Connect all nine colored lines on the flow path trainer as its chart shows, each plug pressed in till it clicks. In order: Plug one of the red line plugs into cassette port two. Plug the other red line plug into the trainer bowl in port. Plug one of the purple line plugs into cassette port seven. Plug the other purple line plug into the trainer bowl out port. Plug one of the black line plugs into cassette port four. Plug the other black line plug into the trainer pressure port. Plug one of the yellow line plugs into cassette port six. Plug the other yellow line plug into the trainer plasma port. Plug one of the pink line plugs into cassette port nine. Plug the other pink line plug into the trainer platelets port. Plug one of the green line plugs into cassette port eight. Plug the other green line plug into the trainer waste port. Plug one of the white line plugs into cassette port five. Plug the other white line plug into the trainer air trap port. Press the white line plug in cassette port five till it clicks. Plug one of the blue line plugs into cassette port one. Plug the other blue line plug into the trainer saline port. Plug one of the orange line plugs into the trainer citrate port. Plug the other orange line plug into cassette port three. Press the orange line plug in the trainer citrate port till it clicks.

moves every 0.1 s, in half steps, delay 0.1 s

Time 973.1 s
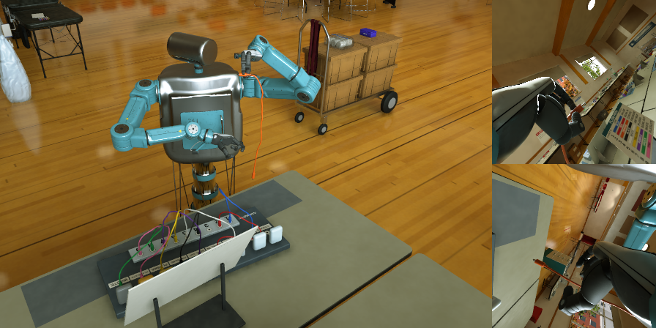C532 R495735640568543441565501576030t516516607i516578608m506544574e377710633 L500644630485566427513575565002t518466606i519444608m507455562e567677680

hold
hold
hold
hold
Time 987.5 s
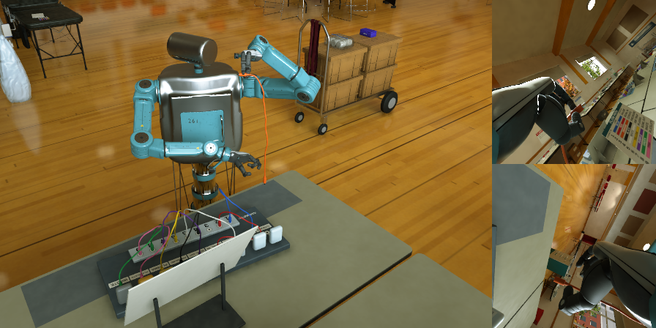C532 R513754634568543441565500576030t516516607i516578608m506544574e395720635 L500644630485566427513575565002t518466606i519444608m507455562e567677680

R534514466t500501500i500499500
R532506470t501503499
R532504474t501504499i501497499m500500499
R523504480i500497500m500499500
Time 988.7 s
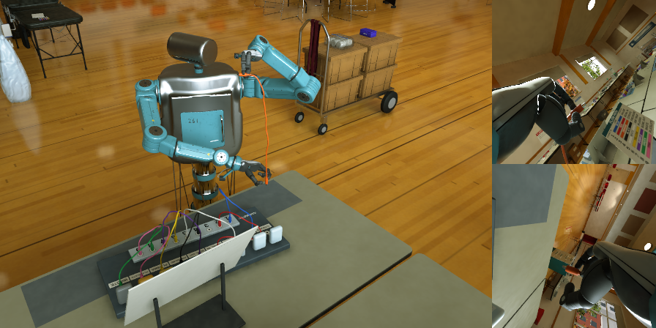C532 R524758624568543441565501576019t516522607i517570608m506544574e408713635 L500644630485566427513575565002t518466606i519444608m507455562e567677680

Ri501495500
Rt500502500i500495500
Rt500503500i500495500
Rt500503499i500495500
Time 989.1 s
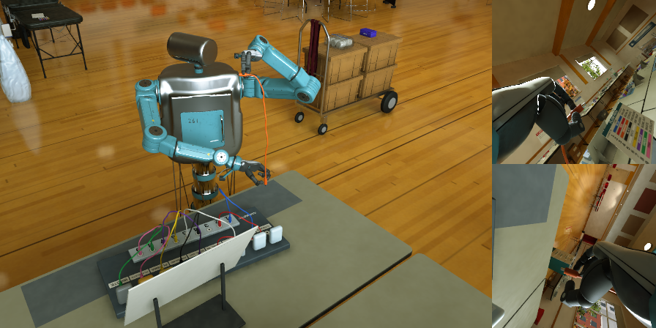C532 R524758624568543441565501576012t517527607i518564608m506544574e408713635 L500644630485566427513575565002t518466606i519444608m507455562e567677680

Rt501504500i501495500
Rt501504500i501495500
Rt500504500i500495500
Rt500504500i500495500
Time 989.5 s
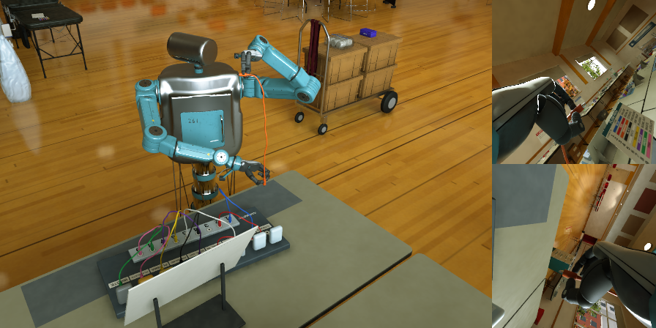C532 R524758624568543441565501576006t518530607i518558608m506544574e408713635 L500644630485566427513575565002t518466606i519444608m507455562e567677680

Rt500500499i500499499
Rt501502498i501497497m500500498
Rt501505497i501495496m500500497
Ri501496497m500500497
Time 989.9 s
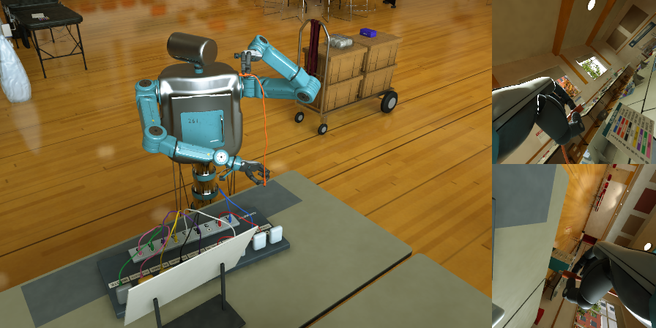C532 R524758624568543441565501576003t518532607i519556608m507544574e408713635 L500644630485566427513575565002t518466606i519444608m507455562e567677680

Rt500505498i501494498m500500497
Rm500500497
Rm500500497
Ri501494497m500500497
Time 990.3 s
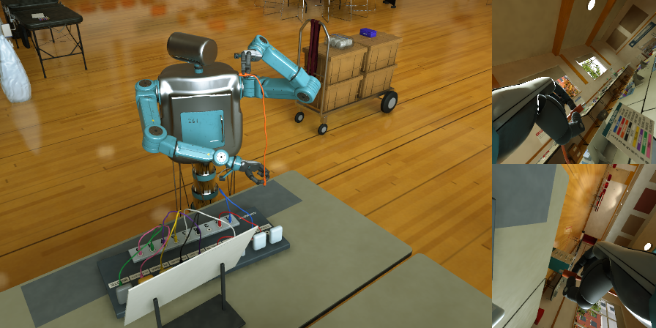C532 R524758624568543441565501576002t518533606i519556608m507544569e408713635 L500644630485566427513575565002t518466606i519444608m507455562e567677680

hold
Rm500500497
hold
Rm500500497
R496500500t500506496i502492495m500501498 L498502500
R488500499502502500500t501511494i503488493m500501499 L490502501500504500500
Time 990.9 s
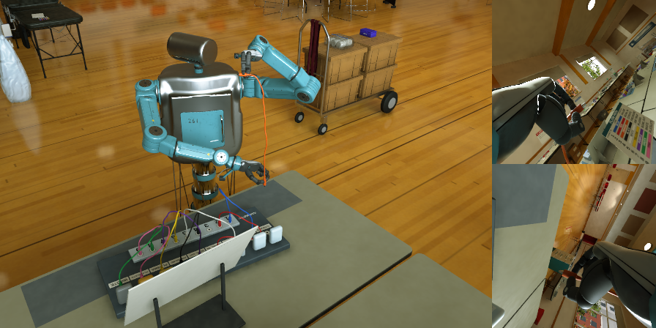C532 R524758624568543441565501576002t518533607i519556608m507544564e408713635 L500644630485566427513575565002t518466606i519444608m507455562e567677680

R472502496502506500500t501513493i503486491 L478506502500510500500
R447506490502510502500t501514492i503485491 L454512501500514500500
R425510487504514504500 L430518499500518500500
R405510484504518504500 L412522496500518500500
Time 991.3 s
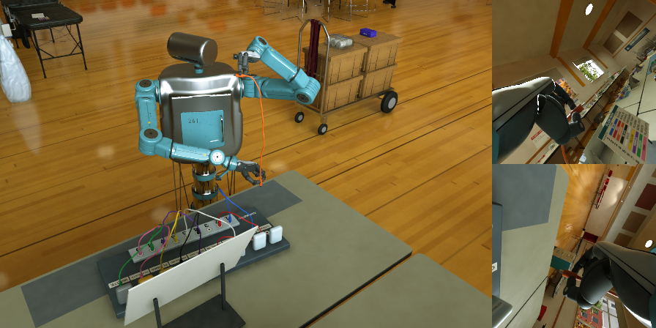C532 R520759624567544440567500574001t518534606i519555608m507545563e401716635 L497645630482566427516575564002t518466606i519444608m507455562e566678678

R393512483504520504500 L401522495500520500500
R390512481506522504500 L399518495500522500500
R390512481506522504500 L399514495500522500500t501492497i502508495
R390514481506520504500 L402512497500522500500t501490496i502510494
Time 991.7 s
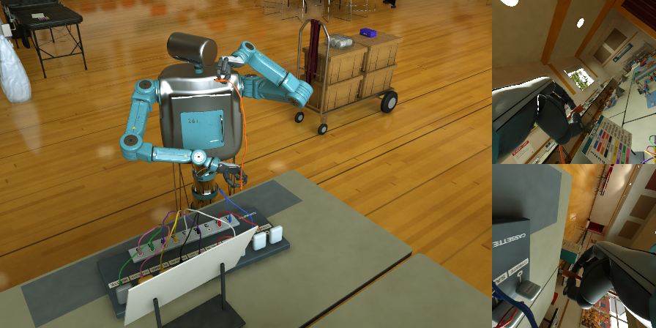C532 R499761620557548433576500565001t518534606i519555608m507545563e381724637 L477650630472566431525575561002t518466606i519444608m507455562e555678668

R390514481506520504500 L400512497500524500500t500494497i501507496
R392514481504520504500 L402514497500524500500t500493497e444504466
R398516479504518504500 L410516496500524500500e450510471
R416528476502512504500 L429526493498524500500t501491496i502509495e467524480
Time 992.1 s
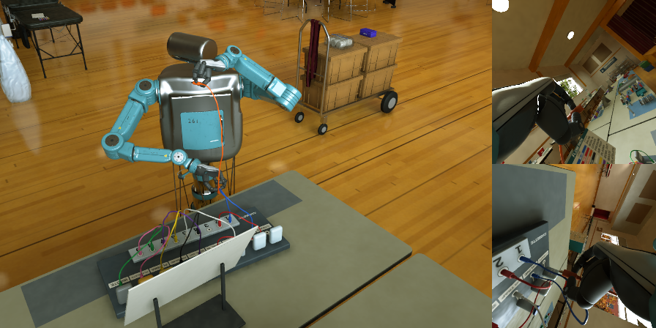C532 R475764615545552428585499552001t518534606i519555608m507545563e361726644 L456652629461567437535575557002t518466606i519444608m507455562e543678659

R442540472502508502500 L453538487498524502500t501490495i502510494
R474556468 L485556479500522502500t501491496i502509495
R498568464 L508568475500520500500t500494497i501507496
R512570463 L522570472500518500500
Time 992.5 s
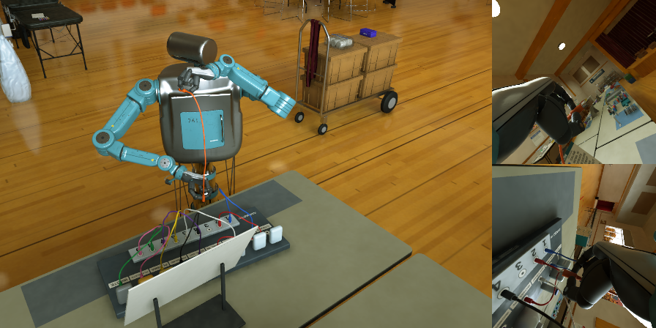C532 R459772609538555425589499545001t518534606i519555608m507545563e352726649 L442661626449566445544575549001t518466606i519444608m507455562e539686656

R517566463 L528564472500518502500
R518556465 L528556472500516500500
R518546467 L524546472500512500500
R514534471 L516534475
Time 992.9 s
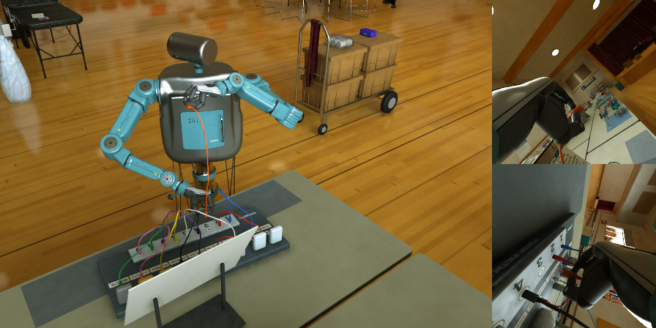C532 R462785602538555425589499545001t518534606i519555608m507545563e361730647 L446673622443566451550575544002t518466606i519444608m507455562e548700662

R510524477 L512526477
R507514485 L507516485
R503508492 L503508492
hold
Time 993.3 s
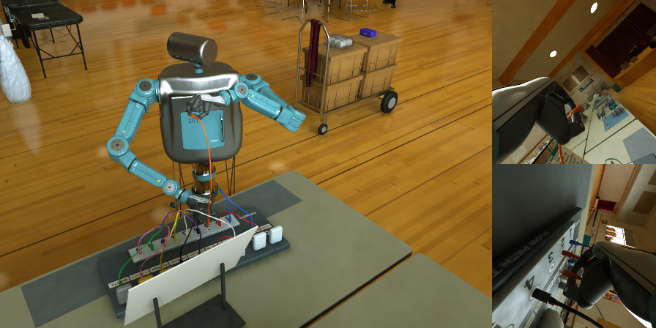C532 R464792596538555425589499545001t518534606i519555608m507545563e367731645 L449680617441566453551575542002t518466606i519444608m507455562e551704664

hold
hold
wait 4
R502504500 L502504500
R504508500 L502508500
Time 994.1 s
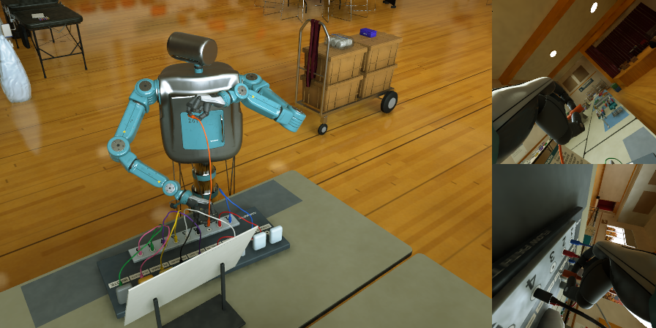C532 R465792596538555425589500545001t518534606i519555608m507545563e367732645 L450680616441566453551575542002t518466606i519444608m507455562e551704664

R506512500 L500512500
R506512500 L500514500
R502512500 L500512500
R500508502 L500508500
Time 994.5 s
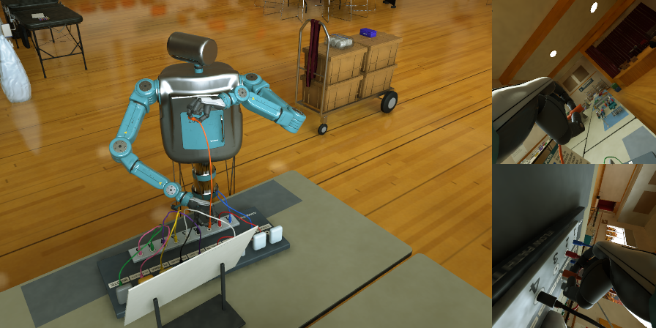C532 R466795595538555425589500545001t518534606i519555608m507545563e369733645 L450683616441566453551575542002t518466606i519444608m507455562e551706665

R500506502 L498506500
R500506500 L498506500
R498506500 L500504500
R496504502 L500504500
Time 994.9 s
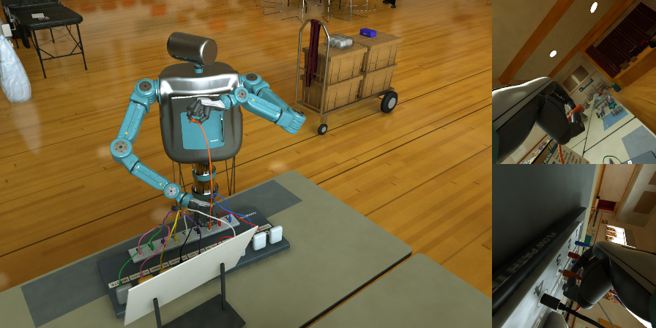C532 R466796596538555425589500545001t518534606i519555608m507545563e369734646 L450684616441566453551575542002t518466606i519444608m507455562e551707665

R496504502 L500504500
R496506502 L500504500
R494506502
R492506503502502502500 L500502500
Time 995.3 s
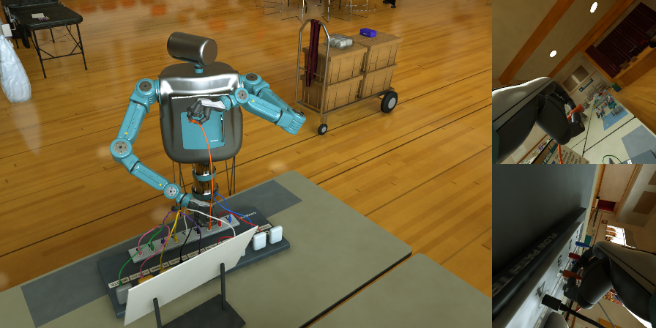C532 R465796596538555425589499545001t517534606i519555608m507545563e369734646 L450685616441566453551575542002t518466606i519444608m507455562e551708665

R492506501504502504500
R492506501 L498502500
R494506500502500504500
hold
